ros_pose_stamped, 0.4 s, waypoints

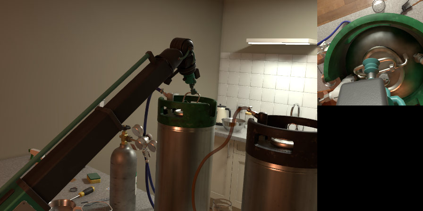R 621 -673 651, 38 -31 -87, -75 -65 -9, 40. Camera -638 -513 797, 99 -2 -15, -2 -100 4
pose: {position: {x: 0.6215, y: -0.6728, z: 0.6510}, orientation: {x: 0.876, y: -0.411, z: 0.246, w: 0.063}}
gripper: {position: 0.0400}

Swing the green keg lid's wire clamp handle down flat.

pose: {position: {x: 0.6405, y: -0.6886, z: 0.6228}, orientation: {x: 0.889, y: -0.418, z: 0.179, w: 0.046}}
